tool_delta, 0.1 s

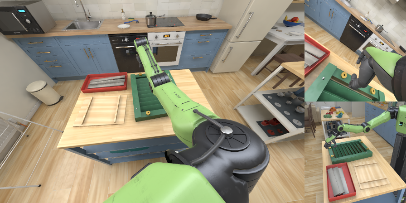R -93 450 708, 0 100 0, -16 0 99, 23, tips 16 21 106, 17 74 107, 6 43 74, -10 40 66. Base. Head -35 52. Camera 588, 0 79 62, 100 0 0

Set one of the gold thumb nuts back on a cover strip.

R500500522500500500501t500499500i500500500m500500501r500500501 B500500500 E500500
